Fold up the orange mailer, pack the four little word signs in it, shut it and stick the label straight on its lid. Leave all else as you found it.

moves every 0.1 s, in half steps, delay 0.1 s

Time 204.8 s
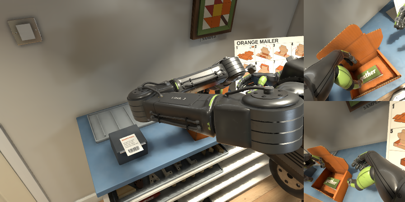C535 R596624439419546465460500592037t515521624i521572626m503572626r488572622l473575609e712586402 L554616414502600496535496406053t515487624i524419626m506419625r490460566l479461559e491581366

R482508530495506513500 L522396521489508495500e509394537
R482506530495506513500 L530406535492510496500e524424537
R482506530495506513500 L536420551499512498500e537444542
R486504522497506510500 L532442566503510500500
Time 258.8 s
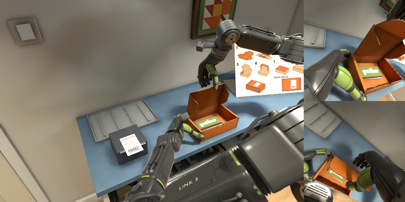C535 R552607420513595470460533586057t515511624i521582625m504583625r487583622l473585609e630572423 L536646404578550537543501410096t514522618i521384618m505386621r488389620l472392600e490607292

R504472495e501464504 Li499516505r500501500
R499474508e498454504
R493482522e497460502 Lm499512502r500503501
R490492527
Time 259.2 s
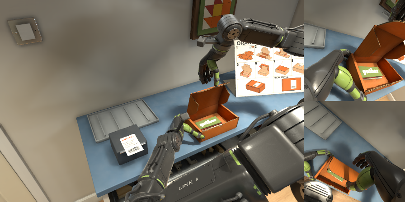C535 R551602422514595471460532586057t515511624i521582625m504583625r487583622l473585609e630564424 L536646404578550538543501410096t514523618i521385618m505386620r488390620l472392600e490607292

R488502525
R494506519
Lr501500500
hold
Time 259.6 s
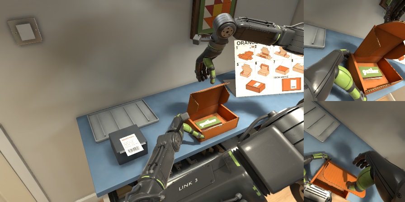C535 R549603426514595470460533585057t515511624i521582625m504583625r487583622l473585609e629564424 L536646404578550538543501410096t514523618i521385618m505386620r488390620l472392600e490607292

hold
R503514498499502498500
R505528497
R512530479497500500500
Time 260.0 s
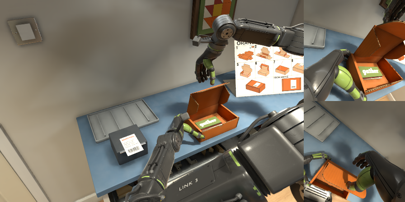C535 R549606425514594470461533586057t515511624i521582625m504583625r487583622l473585609e629566424 L536646404578550537543501410096t514523618i521385618m505386620r488390620l472392600e490607292

R521526463
R523526457
R522530458
R520532462
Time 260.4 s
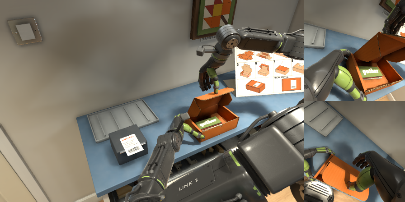C535 R553612417514594469460534585057t515511624i521582625m504583625r487583622l473585609e632571424 L536646404578550537543501410096t514523618i521385618m505386621r488390620l472392600e490607292

R517536466
R515536472504500502500
R514536478510500503500t500499500
R511532485517500507500
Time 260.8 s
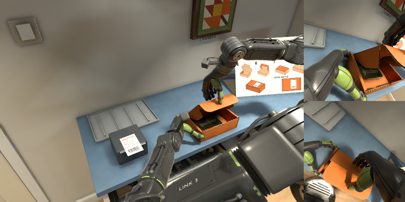C535 R556620411513595472460531586058t515510624i521582625m504583625r487583622l473585609e635576424 L536646404578550537543501410096t514523618i521385618m505386621r488390620l472392600e490607292

R508530487521500509500
R507526493520500508500t500502500
R505520497515500507500t500504500
R503512500509500506500e502502499
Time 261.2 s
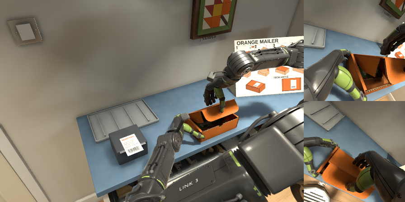C535 R557626409507599485458517589061t515507624i521582625m504583625r487583622l473585609e636579424 L536646404578550537543501410096t514523618i521385618m505386620r488390620l472392600e490607293

Rt500506500e500496500
Rt500507500
Rt500508500
Lt500480506i499514505r500502500
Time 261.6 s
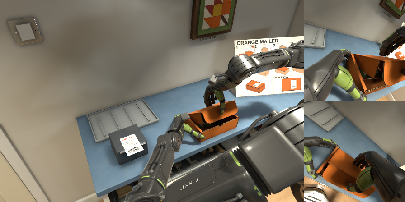C535 R557626409506599486458515590060t515507624i521582625m504583625r487583622l473585609e636578424 L536646404578550538543501410096t514523618i521385618m505386620r488390620l472392600e490607293

Rt501508500
Rt501509500 Lr501503501
Lm499512503r501504502
hold
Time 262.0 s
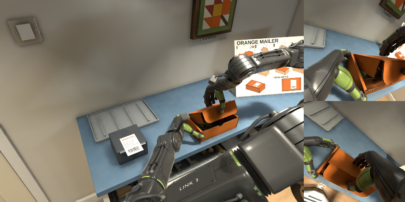C535 R557626409506599486458515590058t515509624i521582625m504583625r487583622l473585609e636578424 L536646404578550538543501410096t514523618i521385618m504386621r488391620l472392600e490607293

Rt501508500 Lt499480506r501500500
R503502500500502500500 Lr501498499
R504508499499502498500
R503512500 Lr500501500
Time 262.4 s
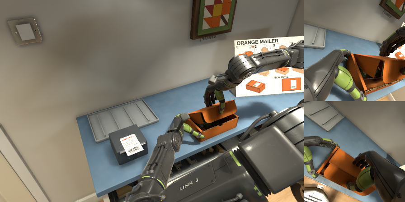C535 R557627409506599485459516590057t514511624i521582625m504583625r487583622l473585609e636579424 L536646404578550538543501410096t514522618i521385618m504386621r488390620l472392600e490607293

R502514503504500502500 Lm499513502r500503501
R502516506508500504500
R501516509510500503500
R500512510507502503500t502509500 Lr501501500
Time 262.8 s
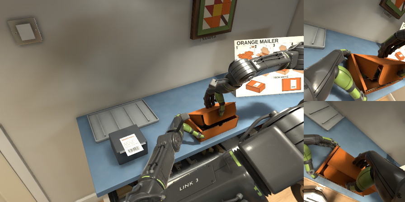C535 R557630410505599490458511590059t515509624i521582625m504583625r487583622l473585609e636580424 L536646404578550538543501410096t514522618i521385618m504386621r487391620l472392600e490607293

R499508508t501510500m500501501
hold
R501504504499500498500t502511500 Lt498480506r501503501
Rt501507500i500498500r500494500l500494500
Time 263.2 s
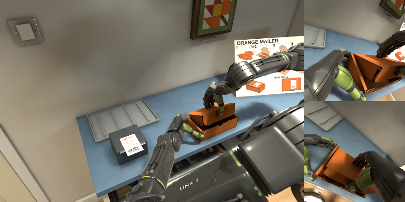C535 R556631410504600491458510590060t514508624i521582625m504583625r487583622l473585609e636581424 L536646404578550538543501410096t514522618i521385618m504386621r488391620l472392600e490607293

Rt501509500i500496500m500498500
Rt501513499i500494500m500497500 Lr501501501
R502504503501502502500
R504508499509500506500t501512499i500497500 Lr501499500
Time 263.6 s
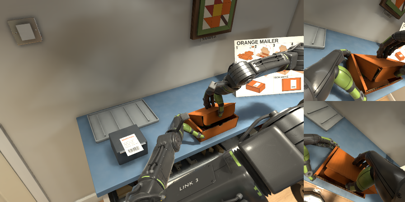C535 R556631411504600492459509591057t514509624i521579625m504582625r487577622l473580609e636581424 L535646404578550538543501410096t514522618i521385618m504386621r488392621l472392600e490607293

R507514495516500508500t501508500i500499500m500499500
R507516493519500509500t501505500
R507518495517500507500t501504500i500501500m500500501
R505518497517500507500t501503500
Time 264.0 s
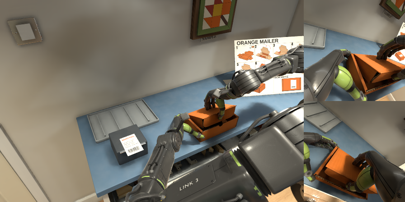C535 R557633409498600504458495591058t514508624i521580625m504582625r487577622l473580609e637583423 L535646404578550538543501410096t514522618i521385618m504386621r488391620l472392600e490607293

R505518497519502509500i500501500
R505518497517502510500t501504500i500501500m500501500e497512495
R504514499515500507500t501507500e495506496
R503508500t501510500i500498500m500500501e497500500
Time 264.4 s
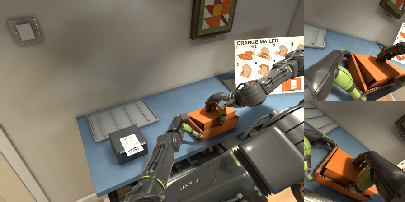C535 R557636408491598517459481589062t514505624i521581625m504582625r487577622l473580609e636585422 L535646404578550538543501410096t514522618i521385618m504386621r488391620l472392600e490607293

R505504497t501514500i500497500m500498500
R510500486500502500500i500496500
R514502478497500500500
R512504482491498494500t501509500r500499500l500499500
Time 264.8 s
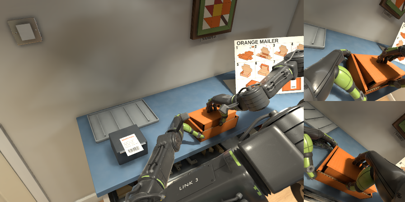C535 R558636406490598518459480589055t514512624i521581625m504584625r487577622l473580609e635586422 L535646404578550538543501410096t514522618i521385618m504386621r488391620l472392600e490607293

R508506490483496490500t501505500m500496500r500498500l500498500
R504506495476498487500m500496500r500497500l500496500
R502508499474500487500t500498500i500500499m500500501r500501500l500499501
R502508499472500488500t500495500i500502500r500507500l500505500
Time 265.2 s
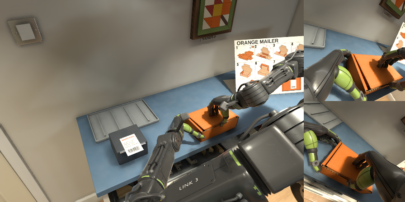C535 R559638404497600506457494590048t515517624i521580625m504580625r487575622l473577609e636586422 L536646404578550537543501410096t514522618i521385618m504386621r488391620l472392600e490607293

R502506499475500488500t500494500i500503500m500503500r500508500l500509500
R503504500485500493500m500503500 Lt499480506r500499500
R503500498508500504500i500503500m501502500 L502498499
hold
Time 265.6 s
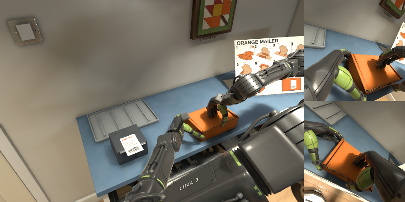C535 R560638404501600496457505590056t515511624i521582625m504583625r487583622l473586609e637586422 L536646404578550537543501410096t514522618i521385618m504386621r488391621l472392600e490607293

Ri500503501
R501498502i500501501
hold
R501502502496500498500m500499500
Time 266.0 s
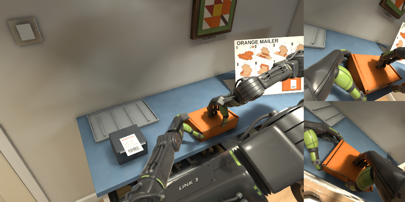C535 R559638404500600497457502590057t515511624i521583626m504584625r487583622l473586609e637586422 L536646404578550537543501410096t514522618i521385618m504386621r488391621l472392600e490607293

R502504503488500494500
R502498503493500493500
R502484503508500501500i501502500
R500466507521498509500
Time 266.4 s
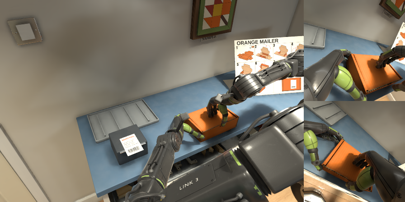C535 R559637404502600496457504590057t515511624i521584626m504583625r487583622l473586609e637586422 L535646404578550537543501410096t514522618i521386618m504386621r488391621l472392600e490607293

R495452513529498514500i500500499 Lt500476506i499520507m500518504r500508502l500502501
R495460513525500512500e492476506 Lt500473506l500504503
R497478507i500499500
R501494502504500502500 Lt500472506r500501501
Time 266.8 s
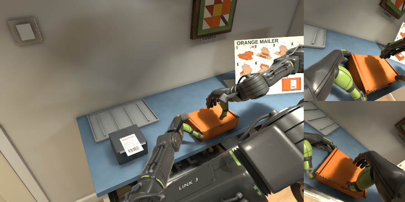C535 R558629407495599512457487589057t515511624i521583625m504583625r487583622l473586609e636582423 L535646404578550538543501410096t514522618i521386619m505387622r487395622l472396603e490607292

Lt500474506m499517503
Lr500503501
R501500512505500504500
R499502533516498508500
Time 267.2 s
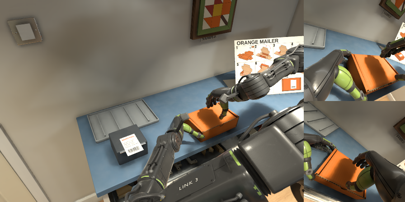C535 R558629408493599514457484589057t515511624i521583626m504583625r487583622l473586609e636582423 L535646404578550538543501410096t515522618i521385619m505387623r487395622l472397603e490607292

R499508537517498507500
R501516522 Lt498475506r501502501
R502524503 Lt498476506
R502524499501500502500 Lt498477505i500519506m499517503
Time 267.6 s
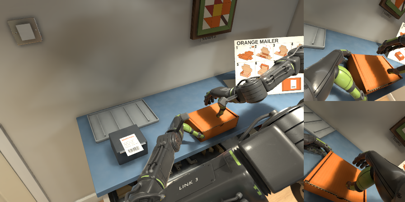C535 R557633414490597522456476587057t515511624i521583626m504583625r487583622l473586609e638583423 L535646404578550538543501410096t515522618i521386619m504387623r487396623l472397603e490607292

R502520499 Lt498478505m499516503r501501500
R502518499 Lt498479505i499518506
R503512500 Li499517506
R504510499e501498502 Lt498480505m499516503
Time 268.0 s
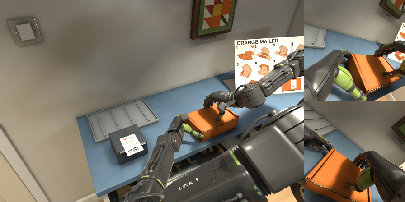C535 R557636414489597522457476587057t514511624i521583626m504583625r487583622l473586609e639585423 L535646404578550537543501410096t514522619i521385619m504387623r488395622l472397603e490606292

Lt498481505m499515503
R503510500 Lt498482505i500517506r501501500
Lt498483504i500516505
Lt499483504i500515505m499514502
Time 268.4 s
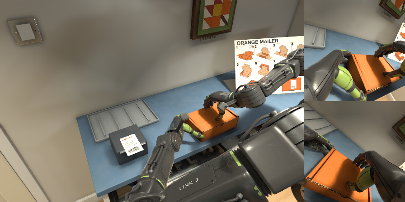C535 R557637414489597521457476587056t514512624i521583626m504583625r487583622l473586609e638585423 L535646404578550537543501410096t514522619i521385619m504387623r488395622l472397603e490607293

Lt499484504
Rt502498501
Lt499484504r500501500
R503504500 L503498500t498492502i500508503m499507501
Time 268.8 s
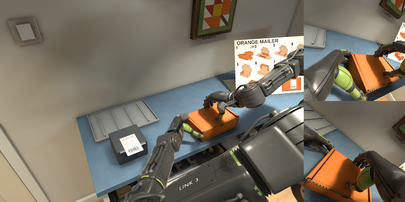C535 R557636414489597521456476587056t514511624i521583626m504583625r487583622l473586609e638585423 L535646404578550537543501410096t514522619i522385619m504387623r488395622l472397603e490607293

R504492499 Lt500499500i500500501m500500501r500500501
R503474500 L500496500t500502499i500498499m500498499r500498499l500498498
R503448500 L499496498t499504497i500497497m500497497r500496498l500496497
R503450498t499500499 L494492495t500507495i500489491m500488491r500483489l500489492
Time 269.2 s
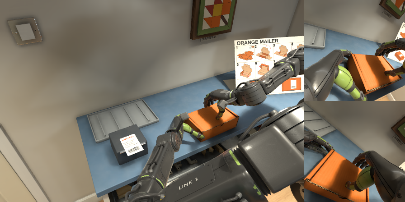C535 R557631414490597522457476587058t516510625i521583626m504583625r487583622l473586609e638582424 L535646404578550537543500410096t514524617i522382617m505384621r488393621l472395601e490606292

R503472498t499501499 L487490492t501511490i500488489m500491491r500480487l499486489
R502492499 L476482487t500507493i499495495m500492492r500486490
L465472481t501502497i499501500r500494495l499492493
L457456477m500499499r500498498
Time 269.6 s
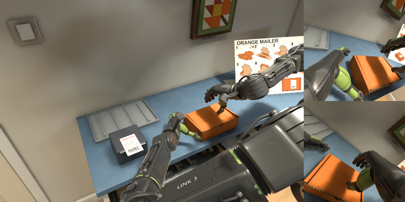C535 R557628414489597522457476587057t515511624i521583626m504583625r487583622l473586609e638581424 L530642401578550537543501410096t514534609i521373609m505373611r488374609l471380590e487601289

L454444473i500501501
L465448478
L486472490
hold
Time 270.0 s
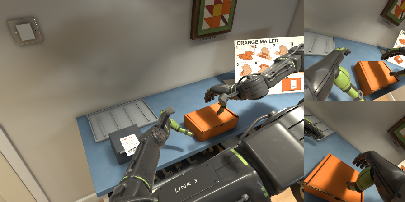C535 R557628414489597522457476587057t515511624i521583626m504583625r487583622l473586609e638581424 L522633397578550537543501410096t515533610i521374610m505374612r487373608l471379589e485594284

L503498500
hold
hold
Lt500500501i500501501m499501500
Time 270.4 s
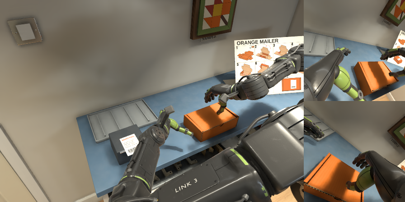C535 R557628414490597522457476587057t515511624i521583626m504583625r487583622l473586609e638581424 L522633397578550537543501409096t515533610i521374610m505374612r487373608l471379589e485595284

Lt500496504i498505505m499515504r500509504l499500500
Lt502490508i496512510m500556498r500545508l501519513
Lt501484511i495516511m501571478r501577484l504557514
Lt500484509i497516508m502558459r502570462l508576485
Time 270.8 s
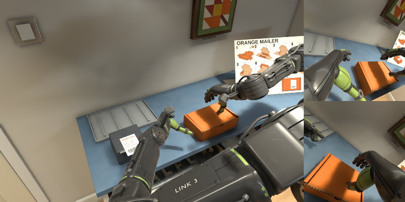C535 R557628414489597522457476587057t515511624i521583626m504583625r487583622l473586609e638581424 L522634397578550537543501410096t516523618i517385620m505429608r488423613l472406604e485595284

Lt501489505i498510504r502537454l507556457
Lt499495502m500508484l504522463
Lm501502495r501501493
Lr500500498
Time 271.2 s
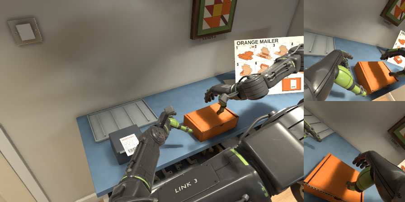C535 R557628414489597522457476587057t515511624i521583626m504583625r487583622l473586609e638581424 L522634397578550537543501410073t515513623i515394623m505456575r490460568l479461564e485595284

Lr500500498l500500498
Lr500500498
Lr500500498l500500498
R507496503499494498500t500489500i500510500m500511500r500511500l500507499 L494494495500498507500t500490502i500517502l500500497
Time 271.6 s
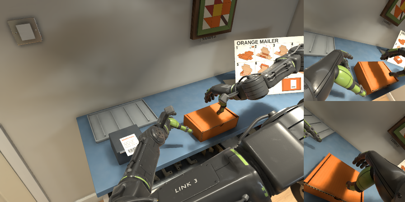C535 R557628414489597522457476587057t515511624i521583626m504583625r487583622l473586609e638581424 L522634397578550537543501410072t515512623i515394623m506456574r490460567l479461562e485595284

R516494508498480497500t500478499i500518500m500522500r500520500l500515495e535476512 L474488484497492520500t500488502i500518502
R524492513497470495500i500517499m500520500l500514494 L457480474494490529500t500487501i500515501
R526492516497464492500t500488499m500512500r500510499 L452474470493490532500t500490500i500511500
R529492521496456491500i500506499r500506500l499506497 L444472466492486537500t500491499i500511500
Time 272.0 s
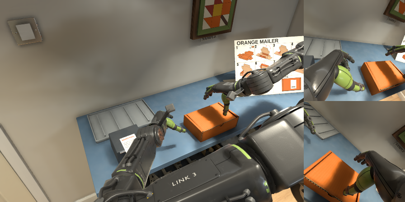C535 R561627416490598518439479577096t515489623i521602625m504605625r487603622l473598605e649576427 L513631393565565540548506412046t515497625i515415626m506456574r490460566l478461559e481582280

R533490523495450489500r500504500l499506497 L432472460491484546500t500490500i500510500
R537490525495446489500e584450502 L425470455490482551500t500489500i500505500
R539490524494442487500e578448496 L421468453489480554500t500499500i500502500
R538488527494440487500e569448493 L421468453488480555500t500490499i501513498m500500498r500499499l500499499
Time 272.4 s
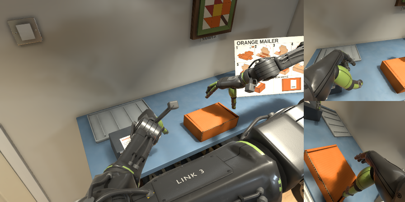C535 R568626421494599512412489547096t515488623i521606624m504606626r487607622l472604602e666566427 L496626384532586541555519418031t515486625i515424626m506456574r490460566l478461559e481566273

R538488527495442489500e552444490 L421468458488482555500t500497500i500501500m500500501r500499500l501500500
R536490526495444489500e533446491 L425472460490482551500t500496500m500500501r500500501
R533488526496448491500e517450493 L430472459491482550500l500500501
R532490524496450491500 L447480466493486539500
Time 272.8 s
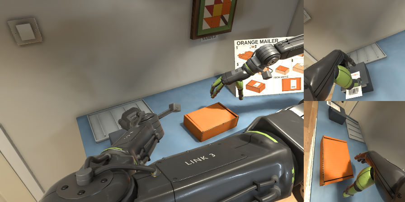C535 R576624427499600507400498508096t515488623i521606624m504606626r487607622l472604602e674555425 L478620375491593536555534424026t515482625i515426626m506456574r490460566l479461560e483552270

R532488524496450491500 L474488484497494520500
R533490523496448488500
R536492523496444488500 L502498499
R533492519495446489500 L502498499
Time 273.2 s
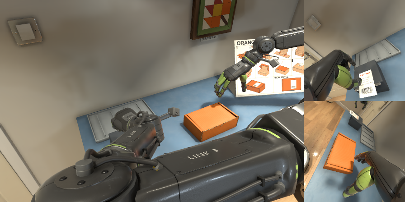C535 R583623433506600505405507470096t515488623i521606624m504606626r487607622l472604602e675557425 L474618373483592534554538425026t515482625i515425626m506456574r490460566l478461560e483550270

R520492511495466493500
R508494501499488498500
R503498498
hold
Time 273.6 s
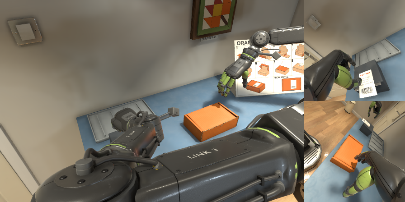C535 R585622434507600504411508456096t515488623i521606624m504606626r487607622l472604602e674558425 L474618373483592534554538425026t515482625i515425626m506456574r490460566l478461560e483550270

hold
hold
hold
hold
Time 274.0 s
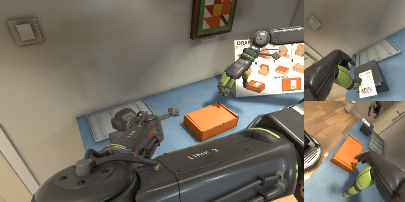C535 R585622434508600504411508456096t515488623i521606624m504606626r487607622l472604602e674558425 L474618373483592534554538425026t515482625i515425626m506456574r490460566l478461560e483550270

hold
hold
hold
hold
